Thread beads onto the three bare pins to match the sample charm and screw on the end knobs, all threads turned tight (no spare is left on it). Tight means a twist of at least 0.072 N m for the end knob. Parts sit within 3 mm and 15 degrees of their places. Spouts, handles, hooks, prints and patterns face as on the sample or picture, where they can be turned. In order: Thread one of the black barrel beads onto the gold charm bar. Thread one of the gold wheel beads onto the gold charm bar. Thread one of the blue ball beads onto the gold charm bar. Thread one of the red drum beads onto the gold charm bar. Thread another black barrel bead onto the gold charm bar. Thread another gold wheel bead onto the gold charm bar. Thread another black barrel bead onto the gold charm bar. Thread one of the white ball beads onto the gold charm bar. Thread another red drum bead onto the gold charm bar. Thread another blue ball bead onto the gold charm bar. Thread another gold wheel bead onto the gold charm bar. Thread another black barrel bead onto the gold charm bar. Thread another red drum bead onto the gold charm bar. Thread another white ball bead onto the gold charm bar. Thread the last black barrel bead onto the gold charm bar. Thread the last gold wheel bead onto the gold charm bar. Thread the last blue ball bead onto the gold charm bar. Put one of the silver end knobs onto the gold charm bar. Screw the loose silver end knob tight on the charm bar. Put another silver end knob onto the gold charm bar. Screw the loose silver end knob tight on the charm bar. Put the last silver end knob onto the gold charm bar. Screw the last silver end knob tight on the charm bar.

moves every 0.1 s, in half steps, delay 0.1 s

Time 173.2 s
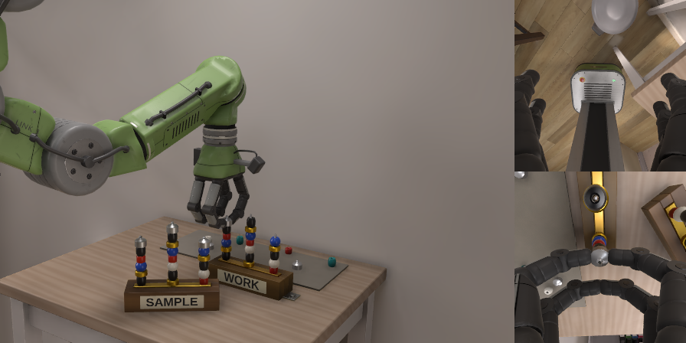C513 R485580498499600500439500421011t519487630i518514629m482505629r482495629e437538441 L359563510500600500598500519126t518574647i518426647m482426647r482574647e337522440

R510498507499596499500e513508515
R510498504500592500500e513500513
R509496503501566499500e507496507
R504496499500536500500t500514491i500479487e504496504
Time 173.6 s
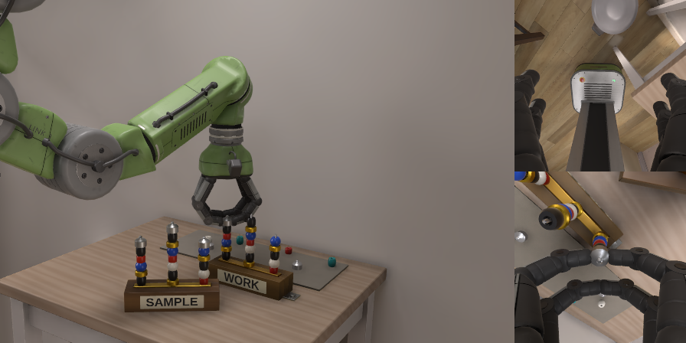C513 R488580500500600500403500478011t519486630i518514629m482505629r482495629e439540444 L359563510500600500598500519126t518574647i518426647m482426647r482574647e337522440

R500496497500516500500
hold
hold
hold
hold
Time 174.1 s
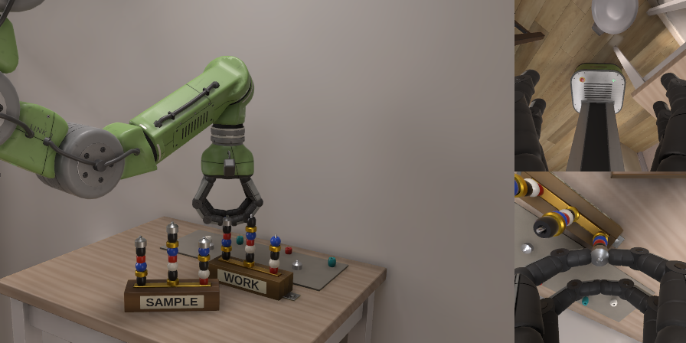C513 R488580500500600500401500488011t519486630i518514629m482505629r482495629e440539444 L359563510500600500598500519126t518574647i518426647m482426647r482574647e337522440

R497496497500502500500
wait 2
Rt499511493i500483491m500485490r500515490
Rt500504498i500494498m500494497r500506497
Rt500499500i500499500m500500501r500500501
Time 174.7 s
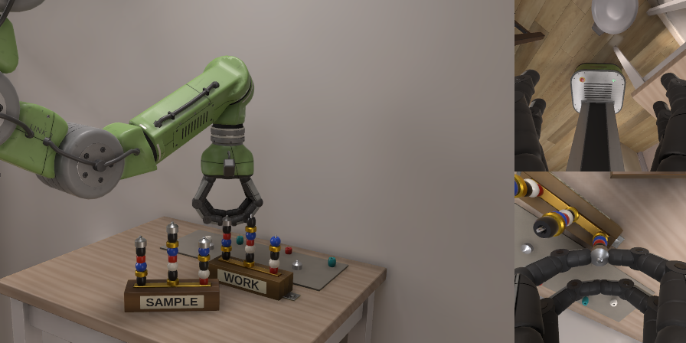C513 R488580500500600500401500488012t518486630i518514630m482505629r482495629e440539444 L359563510500600500598500519126t518574647i518426647m482426647r482574647e337522440

Rt500499500i500501500m500501500r500499500
Rt500499499i500501499m500502499r500499499
Rt500498499i500502499m500502499r500498499
Rt500495500i500505499m500507500r500493500
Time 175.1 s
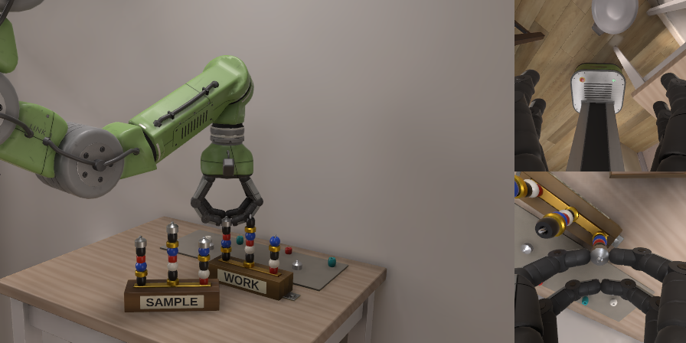C513 R488580500500600500401500489017t519484631i518516630m482507630r482493630e440539444 L359563510500600500598500519126t518574647i518426647m482426647r482574647e337522440

Rt500491501i500510500m500514501r500486501
Rt500494501
Rt500499500i500504501
Ri500499500r500496500
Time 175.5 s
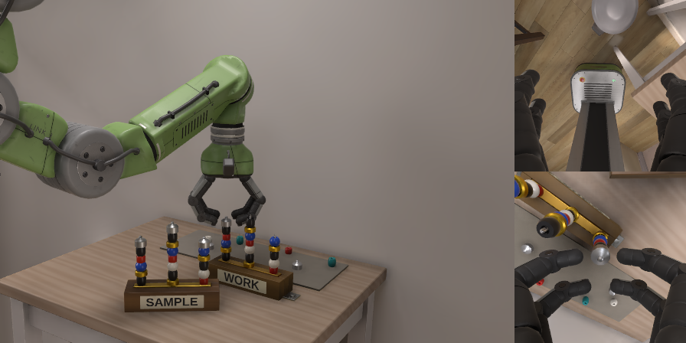C513 R488580500500600500401500489033t519476631i518525630m482519630r482481631e440539444 L359563510500600500598500519126t518574647i518426647m482426647r482574647e337522440

Ri500497500
Rm500501500
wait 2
R501476499
R511456503
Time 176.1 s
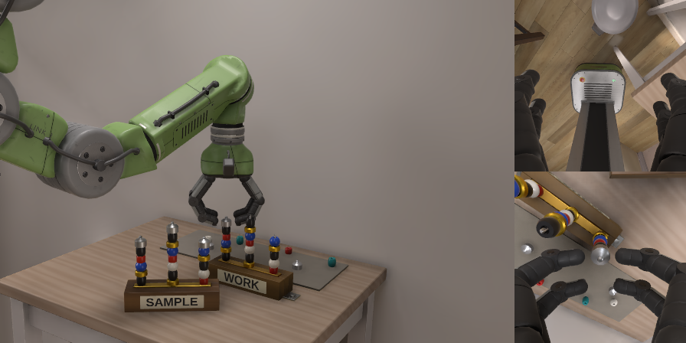C513 R488580500500600500401500489028t519478631i518522630m482522631r482478631e440539444 L359563510500600500598500519126t518574647i518426647m482426647r482574647e337522440

R543466514500504500500
R574490524500510500500
R588514530500510500500
R589532529501510499500
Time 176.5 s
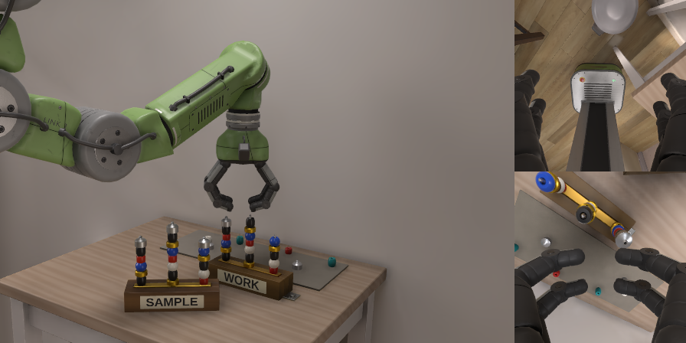C513 R497574503500600500400499492028t519478631i518522630m482522631r482478631e447534450 L359563510500600500598500519126t518574647i518426647m482426647r482574647e337522440

R581548526501510499500
R572556523501508499500
R557562516503506497500
R541564512503506497500
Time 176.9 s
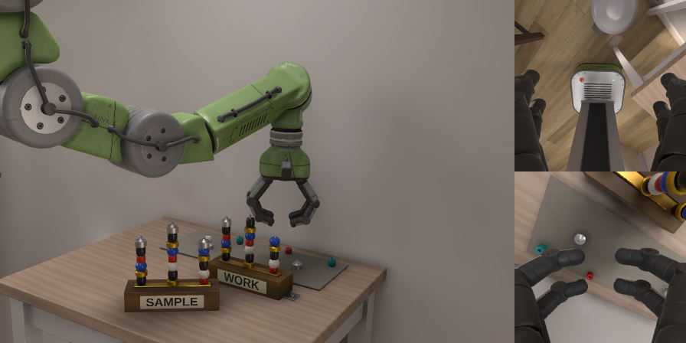C513 R515584510498600499400498499028t519478631i518522630m482522631r482478631e460535459 L360563510500600500598500519126t518574647i518426647m482426647r482574647e336522439

R523556505
R509542503
R500524500
R499506499
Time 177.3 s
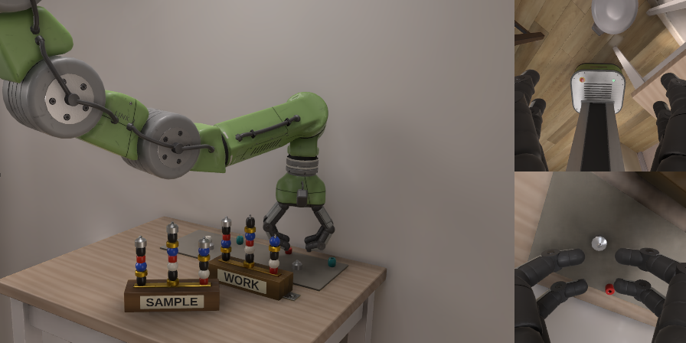C513 R522596512499600499400499502028t519478631i518522630m482522631r482478631e464536461 L359563510500600500598500519126t518574647i518426647m482426647r482574647e336522439

hold
hold
R499510496
R499522496
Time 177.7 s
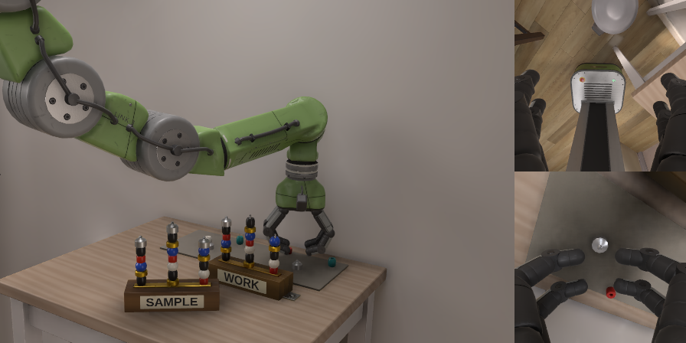C513 R522597512499600500400499502028t519478631i518522630m482522631r482478631e464537461 L359563510500600500598500519126t518574647i518426647m482426647r482574647e336522439

R497526497
R497520497t500503500i500498500m500497500r500503500
R497514497500500497500t500505500i500495500m500495500r500505500
R497508497r500505500
